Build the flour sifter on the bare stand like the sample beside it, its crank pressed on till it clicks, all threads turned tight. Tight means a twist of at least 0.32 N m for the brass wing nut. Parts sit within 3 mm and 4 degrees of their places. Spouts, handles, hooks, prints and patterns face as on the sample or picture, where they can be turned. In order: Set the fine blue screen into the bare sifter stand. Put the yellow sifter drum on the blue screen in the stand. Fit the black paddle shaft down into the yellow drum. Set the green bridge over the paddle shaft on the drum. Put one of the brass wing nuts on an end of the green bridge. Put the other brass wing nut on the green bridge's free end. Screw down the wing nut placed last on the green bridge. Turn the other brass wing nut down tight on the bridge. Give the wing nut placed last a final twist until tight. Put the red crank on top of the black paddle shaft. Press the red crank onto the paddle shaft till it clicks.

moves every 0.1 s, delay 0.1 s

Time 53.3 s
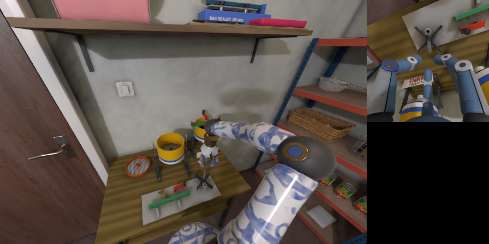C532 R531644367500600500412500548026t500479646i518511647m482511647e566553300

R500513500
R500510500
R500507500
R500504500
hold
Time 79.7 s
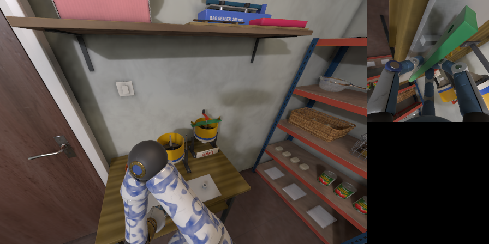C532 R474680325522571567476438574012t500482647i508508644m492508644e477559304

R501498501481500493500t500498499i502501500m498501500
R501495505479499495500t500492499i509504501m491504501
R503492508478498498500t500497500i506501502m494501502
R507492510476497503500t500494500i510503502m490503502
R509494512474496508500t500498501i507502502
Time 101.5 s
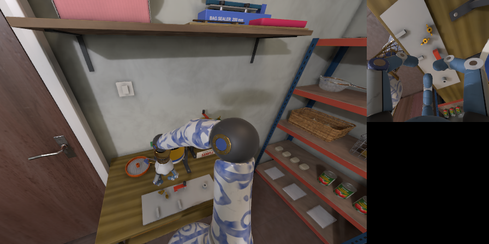C532 R475652346500600500569500573030t500472634i517510631m482510630e524542304

R500537496500512500500t500503499e493510520
R500536497501511500500e491511520
R500535498501510500500i501500500e490512520
R500532499500507501500e489512518
R500528499500504501500e489511516
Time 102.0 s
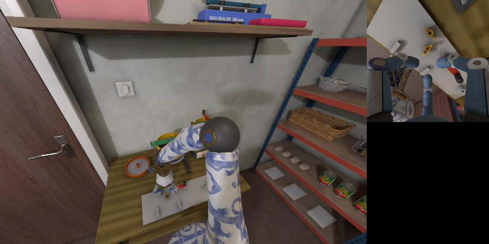C532 R475671344500600500582500557035t500475632i522513632m478513633e519549315

R500521500501502500500e491509512
R500515500
R500508500
hold
hold
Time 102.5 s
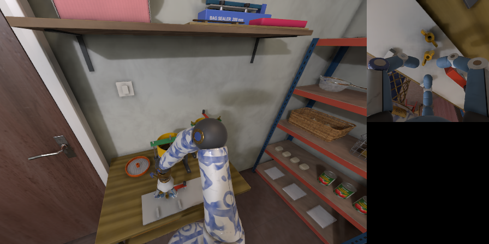C532 R475680344500600500584500554035t500475632i522513632m478513633e516552319

hold
hold
R500510501500506500500
R500519501499512499500
R499521501499509499500
R499518500
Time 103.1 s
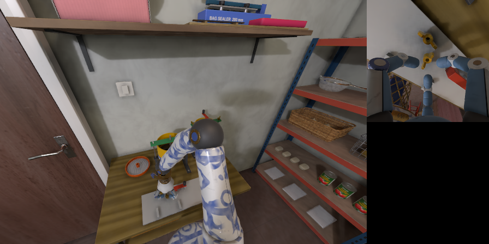C532 R475684345501600499588500547035t500475632i522513632m478513633e514554321

R500514499
R500511500
hold
hold
hold
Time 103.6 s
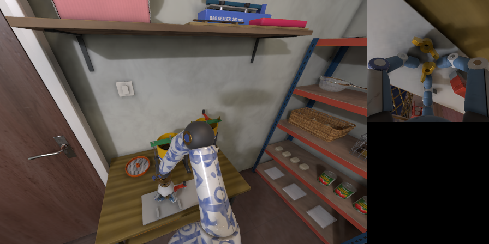C532 R475691345501600499589500545035t500475632i522513632m478513632e510558325

Rt500503500i498499500m502499500
Rt500505500i496498500m504498500
hold
Rt500503500i496498500m504498500
Rt500503500i496498500m504498500
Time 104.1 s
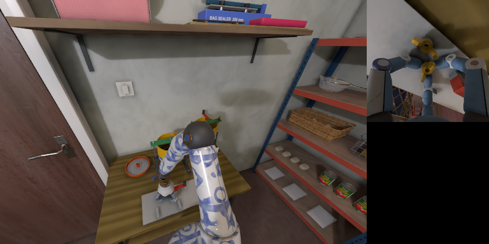C532 R475691345501600499589500545027t500479632i519511632m482511632e510558325

Ri496498500m504497500
Rt500503500i496498500m504497500
Rt500503500i496498500m504497500
Rt500504500i496498500m504498500
Rt500499500i496497500m500501500
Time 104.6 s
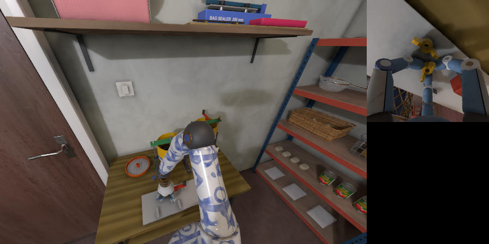C532 R475690345501600499589500545016t500483633i513508633m487507633e510557325

Rt500500499i500499500m501499500
Rt500502498i497498497m504497497
R500501500t500505498i497497497m505496497
Rt500504498i496497497
hold
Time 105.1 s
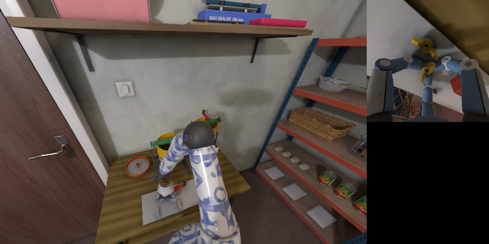C532 R475691345501600499589500545014t500483632i512508632m488507632e510558325

hold
R501488499t500502500i498498499m502498499
R501474498
R503459497t500502499e522478477
R505450497500499500500t500503498i497498498m503498498e525475470
R508444500t500504498e524474465
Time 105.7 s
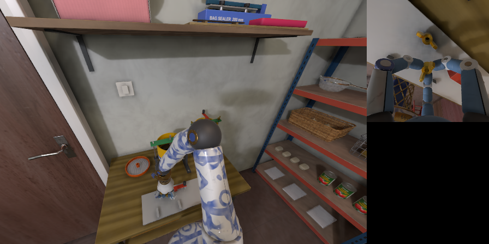C532 R475678344501600500589499545015t500483633i513508632m488507633e518549315

R509442503499499500500i496497497m504497497
R511443508499498500500t500504498
R512445512
R514446516499498500500i497497498
R516448521499498500500
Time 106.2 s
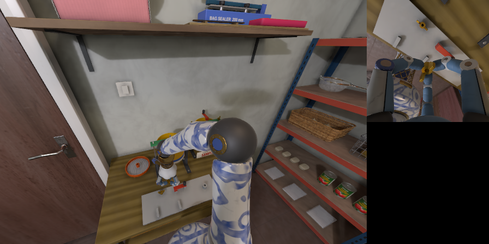C532 R481649347500600500588500547014t500483633i512508632m488507632e524539296

R518451526499498500500
R519454530499498500500
R521457534500498500500
R522460538500498500500e512506516
R523464541500498499500
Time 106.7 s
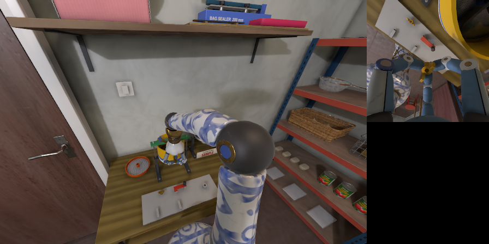C532 R490625362500600500586501551014t500483633i513508632m488507632e528539295

R523469545500498499500
R523474548500498500500
R523479550
R521488552500499500500
R517496552
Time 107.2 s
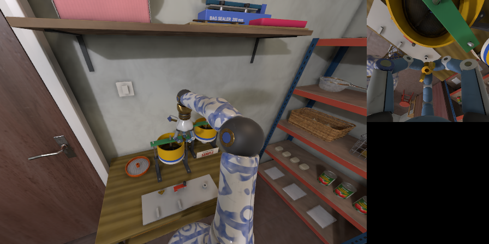C532 R501610386499600499584501554014t500483633i513508632m488507632e533548314

R511506544500499499500
R506514532
R502517518
R500516508t500504497m503497498
R500510502t500503498i499498499m501498499
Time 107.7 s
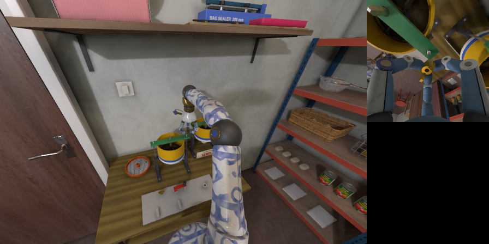C532 R505614403500600498584501555014t500483633i513508632m488507632e531559327

hold
hold
hold
R497501501500500501500
R495503502500500502500
R495505502
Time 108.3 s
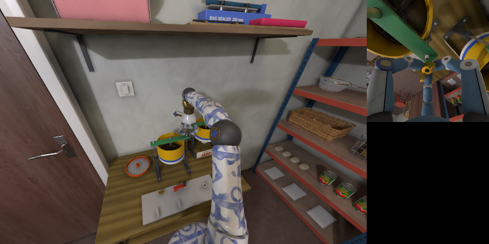C532 R504617404499600499584501555015t500483632i513508632m488507632e531559328

R497506501500500501500
R499505501e504503502
R500503501
R500503500
R500503499
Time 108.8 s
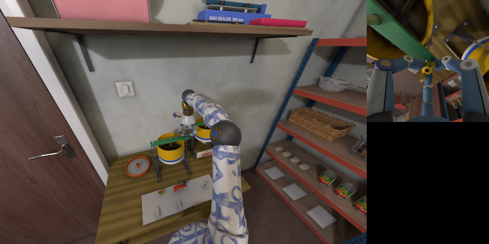C532 R503620404498600499583503555015t500483632i513508632m488507632e532560329

R501504500
R501505500
R500504500
hold
hold
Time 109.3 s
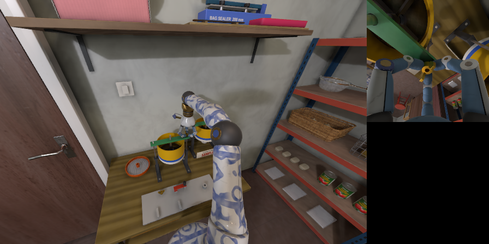C532 R503622404498600499583503555015t500483632i513508632m488506632e532560329

Rt500502499i499499499m501499500
Rt500501500i499500500m501500500
Rt500499500i501500500m499501500
Rt500498500i502501500m498501500
Rt500497500i503501500m497501500
Rt500497500i503501500m497501500
Rt500493500i507504500m491505500
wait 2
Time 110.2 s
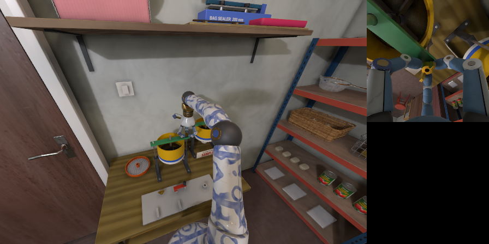C532 R503622404498600499583503555028t500476633i519511632m482510632e532560329

Rt500499500
hold
hold
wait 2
R500489500
R501479499
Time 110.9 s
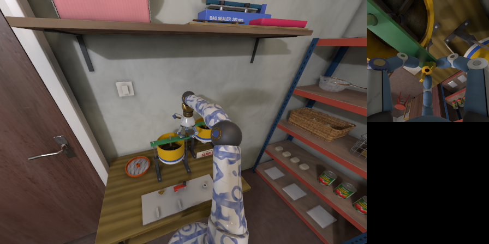C532 R503620404498600499583503555035t500474633i522513633m478512632e532560328

R501477497500499500500
R500481494500497500500
R497483484500492500500
R493484472500486500500
R486490460500478500500
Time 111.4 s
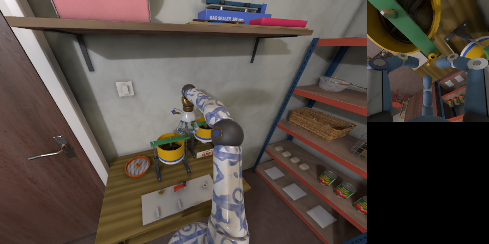C532 R502610398498600499577502564035t500474633i522513633m478512632e532554322

R479498454500471499500
R475507453501466499500e504478466
R473513455501464500500
R473518458500463500500
R472523460499462500500
